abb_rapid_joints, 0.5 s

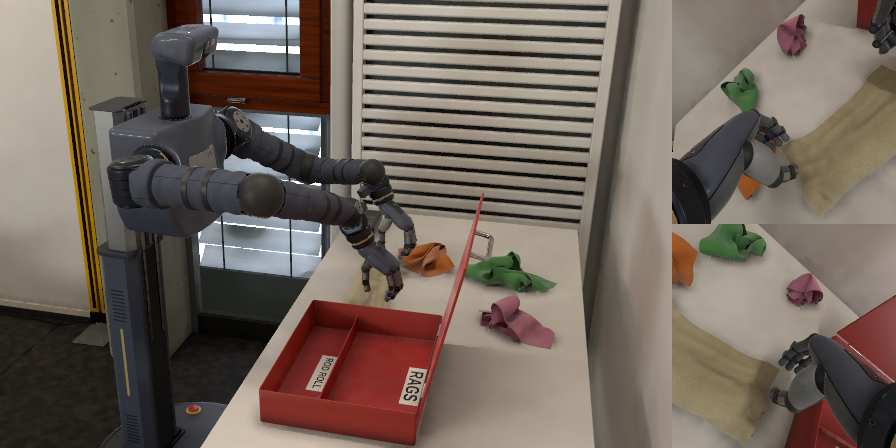R joints 96 11 -115 89 -114 56 -96, 561 34 875, -15 4 -99, 98 13 -15, 36, tips 15 21 124, 21 72 125, 4 72 125, -13 73 121, -28 74 109. L joints 34 51 -34 109 49 -78 35, 530 271 874, -15 -8 -99, -99 6 14, 37, tips 15 -21 124, 21 -73 125, 4 -72 125, -12 -73 122, -28 -75 109. Torso joints 680. Base. Camera 1031 -1624 1747, -31 87 -38, 94 33 0
T_ROB_R: MoveAbsJ [95.8,11.2,-115.0,88.9,-114.3,56.2,-95.8], vmax, fine, tool0;
T_ROB_R: g_MoveTo 36.0;
T_ROB_R: Set_thumb [15.1,21.0,124.1];
T_ROB_R: Set_index [20.8,72.0,125.3];
T_ROB_R: Set_middle [4.3,72.0,125.4];
T_ROB_R: Set_ring [-12.9,73.1,121.5];
T_ROB_R: Set_little [-27.6,74.4,108.8];
T_ROB_L: MoveAbsJ [33.7,51.1,-34.2,108.6,48.7,-78.5,35.3], vmax, fine, tool0;
T_ROB_L: g_MoveTo 36.6;
T_ROB_L: Set_thumb [15.2,-20.9,124.5];
T_ROB_L: Set_index [21.1,-72.6,124.9];
T_ROB_L: Set_middle [4.0,-72.4,125.5];
T_ROB_L: Set_ring [-12.3,-72.9,121.6];
T_ROB_L: Set_little [-27.6,-74.7,108.9];
Set_torso [679.6];
Set_base [0.0,0.0,0.0];

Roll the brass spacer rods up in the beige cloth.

T_ROB_R: MoveAbsJ [95.9,13.3,-116.6,99.8,-125.4,59.3,-82.5], vmax, fine, tool0;
T_ROB_R: g_MoveTo 79.3;
T_ROB_R: Set_thumb [15.0,-0.1,124.1];
T_ROB_R: Set_index [20.8,93.7,125.4];
T_ROB_R: Set_middle [4.3,93.4,125.5];
T_ROB_R: Set_ring [-12.9,94.1,121.6];
T_ROB_R: Set_little [-27.6,95.3,106.8];
T_ROB_L: MoveAbsJ [24.6,56.5,-31.4,118.2,44.0,-73.4,43.0], vmax, fine, tool0;
T_ROB_L: g_MoveTo 75.6;
T_ROB_L: Set_thumb [15.2,-1.5,124.5];
T_ROB_L: Set_index [21.1,-92.3,125.1];
T_ROB_L: Set_middle [4.0,-92.0,125.5];
T_ROB_L: Set_ring [-12.3,-92.6,121.6];
T_ROB_L: Set_little [-27.7,-94.4,107.1];
